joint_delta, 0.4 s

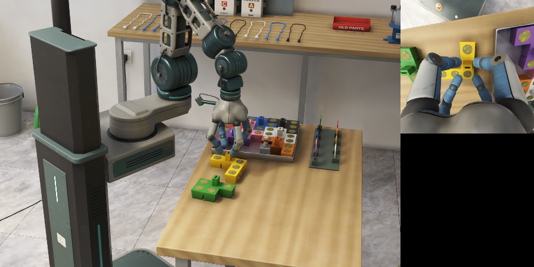R joints 4 87 -3 138 0 45 -71, 225 -262 873, 0 0 -100, 95 -32 1, 40, tips 0 -29 157, 29 0 157, 0 29 158, -29 0 158. Torso joints 538. Base. Camera -1010 -1463 1740, 61 66 -43, 73 -68 1

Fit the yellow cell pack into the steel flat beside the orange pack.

R499497511504503485501493t500505500i496500500m500495500r505500500 B500500500
